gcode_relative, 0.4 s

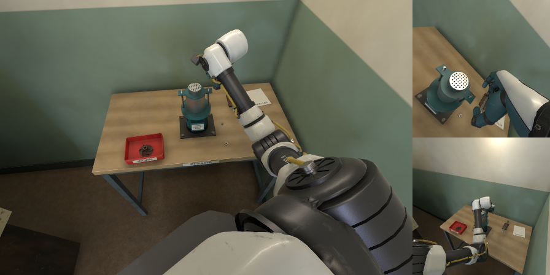R 535 -427 253, 0 0 -100, 96 -27 0, 35, tips 16 13 112, 15 82 116, 6 43 75, -10 40 66, -21 39 59. Base. Head -36 54. Camera 54 -48 732, 47 -35 -81, -59 -81 0

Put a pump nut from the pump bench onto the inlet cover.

G91 G1 X-20.7 Y-34.7 Z-80.6 A0.0 B0.0 C0.6 S13.5
M100 (thumb) 1.3 11.2 -0.4
M100 (index) 1.8 -10.7 -2.8
